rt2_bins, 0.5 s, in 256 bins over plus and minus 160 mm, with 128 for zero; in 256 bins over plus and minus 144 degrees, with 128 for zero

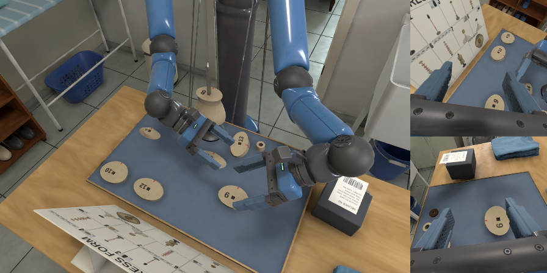R 514 256 168, -1 87 -49, 100 2 2, 83. L 640 362 271, 35 -76 -55, -91 -42 0, 82. Base. Camera 929 463 821, -53 -33 -78, -48 88 -5

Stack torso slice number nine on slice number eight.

0 129 135 125 128 129 127 29 128 128 128 128 128 128 32 128 128 128
